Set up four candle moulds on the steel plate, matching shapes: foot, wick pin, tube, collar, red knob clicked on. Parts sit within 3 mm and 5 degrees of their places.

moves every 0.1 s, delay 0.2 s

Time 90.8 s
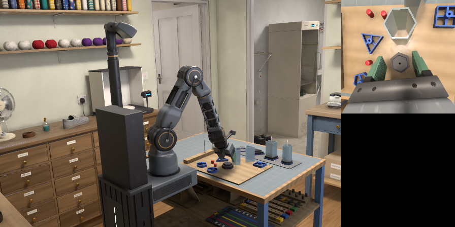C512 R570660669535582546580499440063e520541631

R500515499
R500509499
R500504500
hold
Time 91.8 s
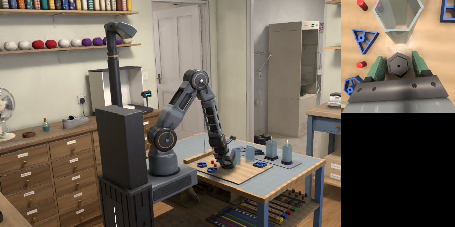C512 R570667669535582546580499440063e526546634

R500500500500500500490
R500500500500500500490
R500500500500500500490
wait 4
R500488500
R500476500
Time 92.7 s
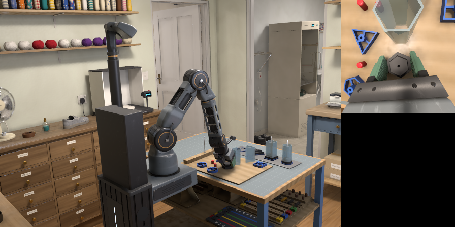C512 R570667669535582546580499440053e526546634

R500464500500499500500
R501458503
R504459509500499500500
R508465516500497500500
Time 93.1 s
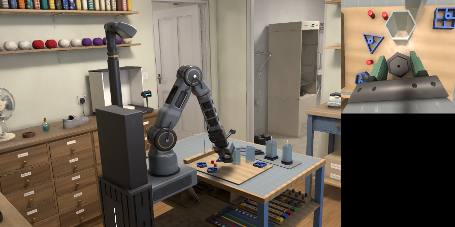C512 R570656669535582546581499441053e519541631

R513474526500495501500
R518482535500494501500
R521492543500494500500
R523499548500494500500
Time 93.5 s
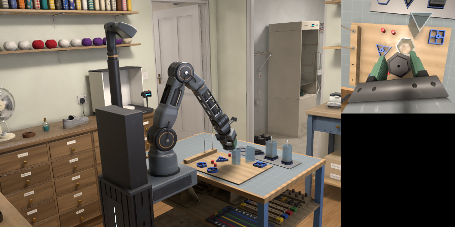C512 R575641680531582548584499446053e510536629

R523506549500494500500
R523510548501494500500
R523513548501494500500
R523516547501495500500
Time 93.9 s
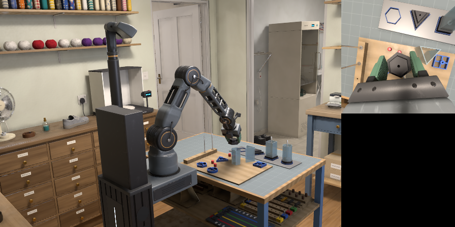C512 R584642698528582550588499453053e517541637

R523519546500495500500
R522521545500495500500
R521525541501496500500
R517529536501497500500
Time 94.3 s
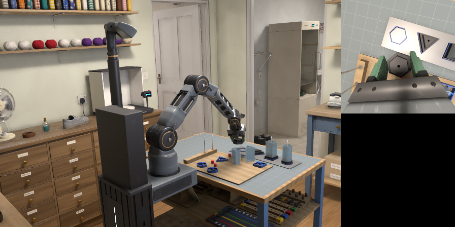C512 R594650718523582552592499460053e528554649

R512529525
R506524513
R502515504
R501508501
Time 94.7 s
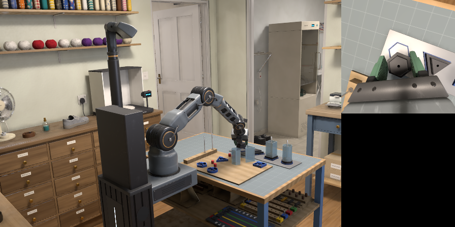C512 R600661731521582554593500464053e536570658

hold
hold
hold
hold
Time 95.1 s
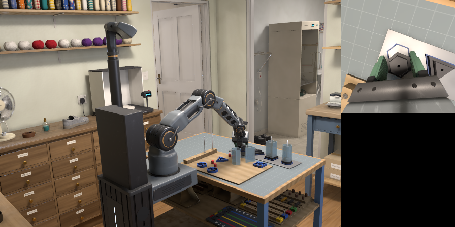C512 R601664732521581554593500464053e537574660

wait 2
R502500506
R504502512
R504504513500499500500
R504505509
R502503505
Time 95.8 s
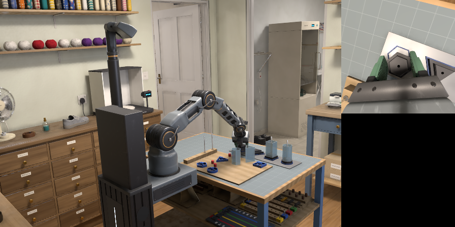C512 R601665734521582554593500464053e537576661

R500502502
R500502500
R500503499
R500504500
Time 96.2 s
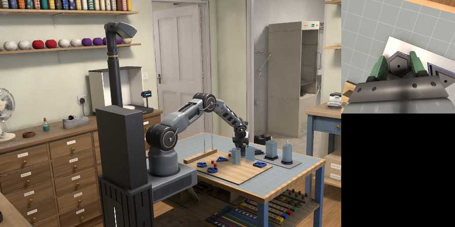C512 R602666737521581554593500464053e538579662

R500504500
hold
hold
R500501500500500500510
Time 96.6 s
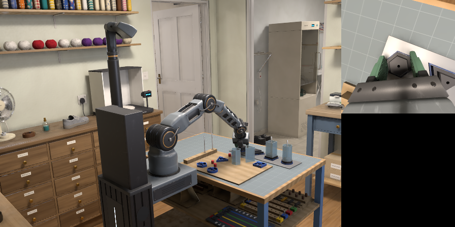C512 R602668737521581554593500464053e538580663

R500501500500500500509
hold
hold
hold
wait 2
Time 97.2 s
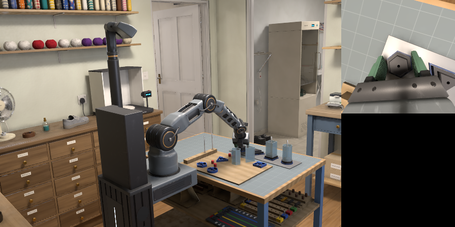C512 R602668737521582554593499464062e538580663

hold
R500488499
R497475499
R489462497499498500500
R478456495498495501468
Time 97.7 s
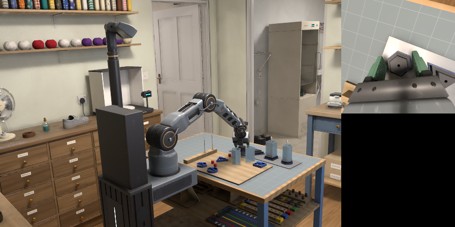C512 R602665737521581554593499464062e538579662

R468457492497492501500
R459463490496490501500
R454470489495489501500
R450474488495488502500
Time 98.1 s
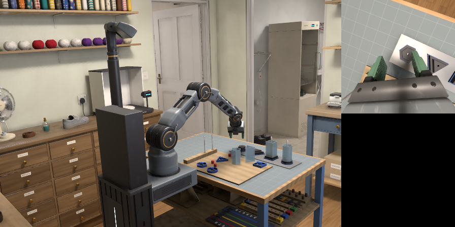C512 R592647734516583553596499472057e531564658

R447478488494486502500
R447482487494486501500
R452491488495487501500
R460501490496489501500
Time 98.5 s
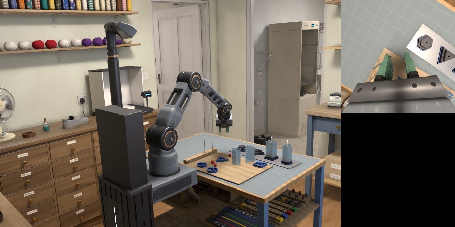C512 R570636729506587549600499490030e519550652

R473512493497492500500
R485517497498495500500
R494514499
R498508499
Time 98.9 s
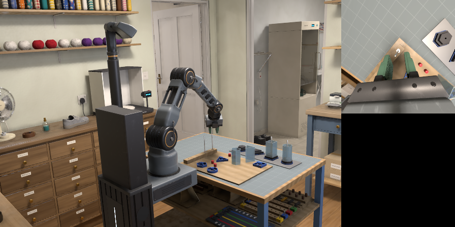C512 R556638726499590544600499504030e512544649

hold
hold
hold
R501508501
R500516501
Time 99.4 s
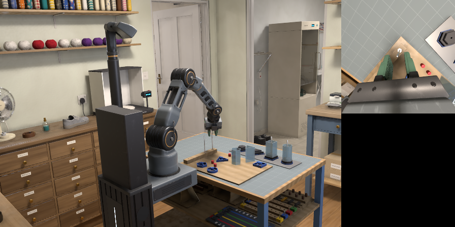C512 R555641725499590544600499505030e512545650

R500518501
R500515500
R500509500
R500504500
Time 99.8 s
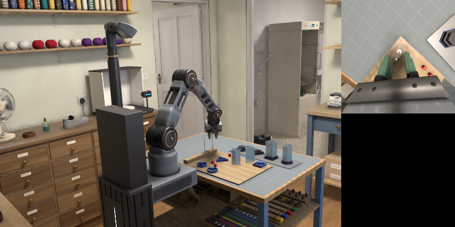C512 R555646726498590544600499505030e514547653

hold
hold
hold
R500500500500500500470
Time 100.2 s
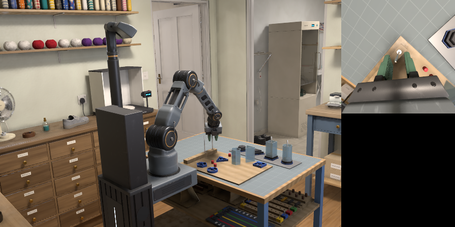C512 R555649726499590544600499505030e515548654

hold
hold
hold
hold
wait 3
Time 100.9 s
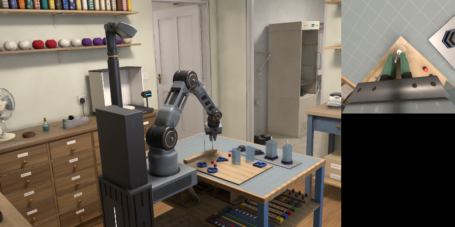C512 R555649726499590544600499505009e515548654

hold
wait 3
R500489500
R501479500
R507474500
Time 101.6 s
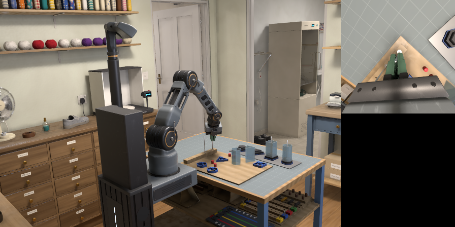C512 R555649726499590544600499505004e515548654

R515476501
R528480502500501500500
R540485502
R548491503500501501500
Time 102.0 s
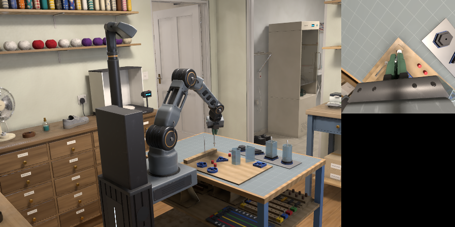C512 R559638726499590544600499505004e513546650

R551495503
R552498503
R551501503
R547506503
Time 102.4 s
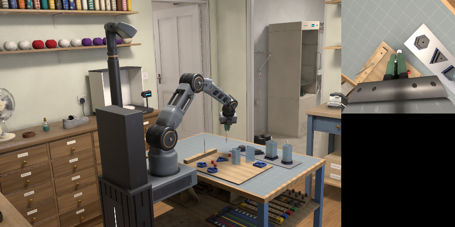C512 R580634727498590544600500504004e522552652

R542509503500499500500
R529513502
R516515501
R506510501
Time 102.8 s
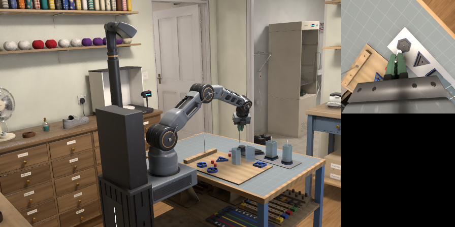C512 R599637728497590543600501505004e535566655

R502504501
R500502500
hold
hold
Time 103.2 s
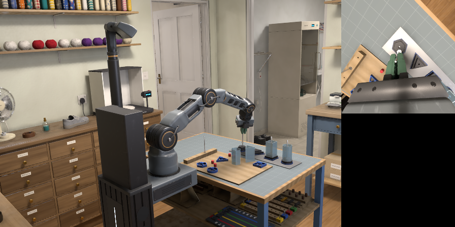C512 R602641728498590544600500505004e538572657

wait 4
R500500505
R500501510
R500503510500500499500
R500504507
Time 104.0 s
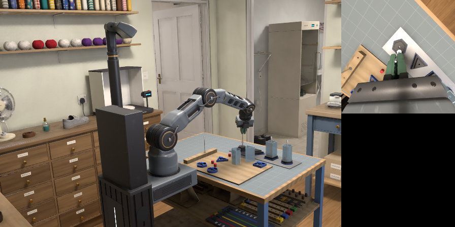C512 R601641729498590544600500505004e538572657

R500504503
R500505501
R500506500
R500508500
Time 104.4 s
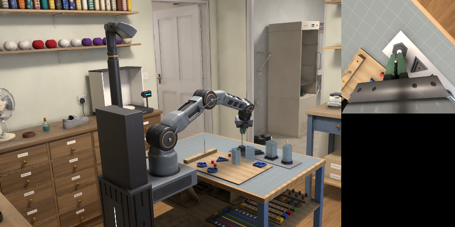C512 R601643732498590544600499505004e538575659

R500510500
R500510500
R500508499
R500505499
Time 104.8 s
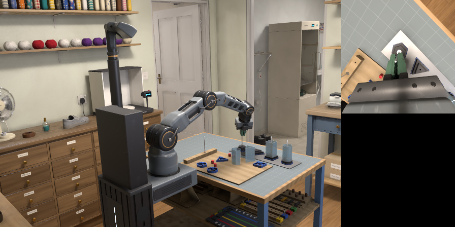C512 R601646732498590544600500505004e539576659

hold
hold
R500501500500500500513
hold
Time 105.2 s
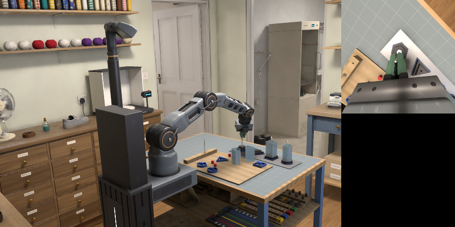C512 R601648732498590544600499505004e539577659

hold
R501500501
hold
hold
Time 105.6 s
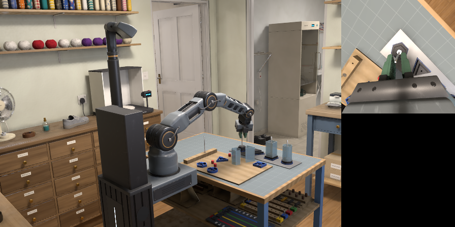C512 R601649732498590544600500505017e539577659

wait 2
R500489500
R499477499500500500513
R493469498500499500500
R486471495
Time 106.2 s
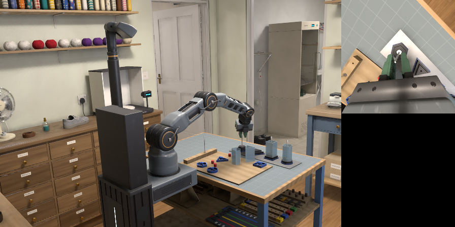C512 R602647732498590544600500505017e539577659

R473475492500498500500
R460482487500497500500
R451489485500496500500
R448495484500496500500
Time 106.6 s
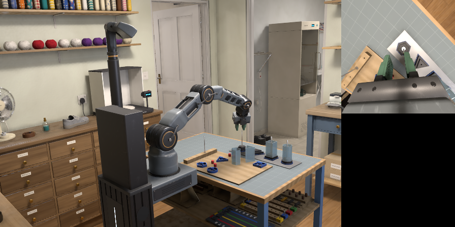C512 R595635730498590544600499506030e534565656

R447499483500495500500
R448501484500494501500
R448503484499494501500
R448506484499494500500
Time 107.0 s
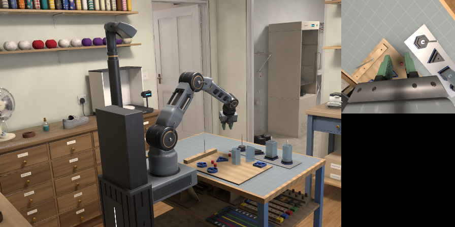C512 R574632723496590544599499512030e520549649

R451509485500494500500
R456513486500494501500
R468516490500495501500
R482516494500497500500
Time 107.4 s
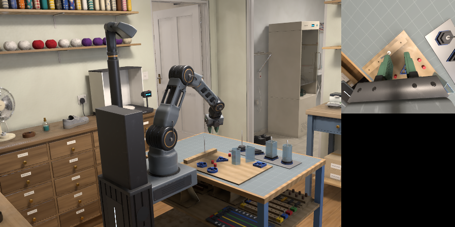C512 R552634717492590543598499521030e509540644

R493512497
R498506499
R500502500
hold
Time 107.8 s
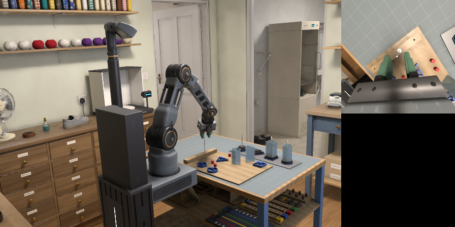C512 R543640714490590543597499525030e507539643

hold
hold
R500508501
R500515502
R500518501
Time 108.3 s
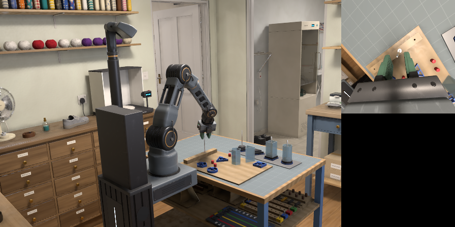C512 R542641714490590543597499525030e507539643

R501515500
R500510499
R500504500
hold
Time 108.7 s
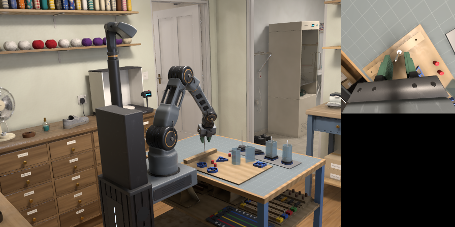C512 R543648714490590543597499525030e510542647

hold
R500500500500500500470
hold
hold
hold
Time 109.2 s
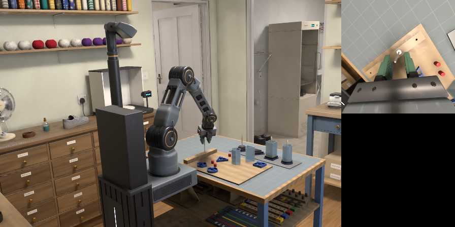C512 R543649714490590543597499525030e510542647

hold
hold
hold
hold
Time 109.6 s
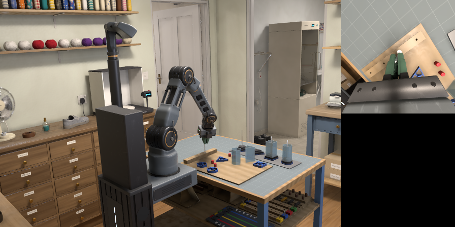C512 R542649714490590543597499525005e510542647

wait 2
R501489500
R502479500
R508475500500502500500
R517477499500505500500
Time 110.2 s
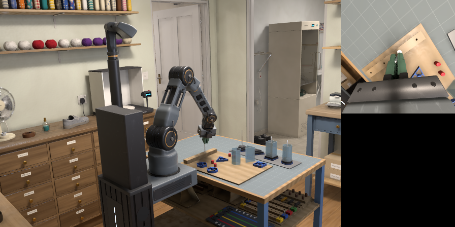C512 R543647714489590543597499525004e509542647

R531482498500509500500
R544487498500512500500
R552492498500514500500
R554494498500515500500
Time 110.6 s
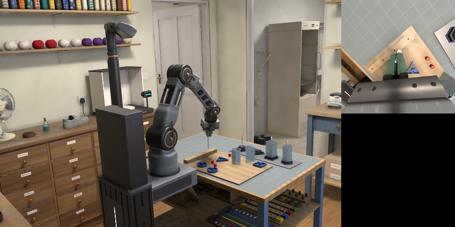C512 R550637714493590543598499518004e509540643

R554496497500514500500
R554498497500514500500
R555499497500513500500
R555500497500513499500
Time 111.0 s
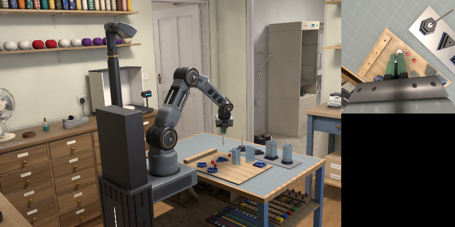C512 R572635712501590544600500498004e517544644

R554501497500512499500
R553503497500512499500
R551506497501511500500
R546509497501509500500
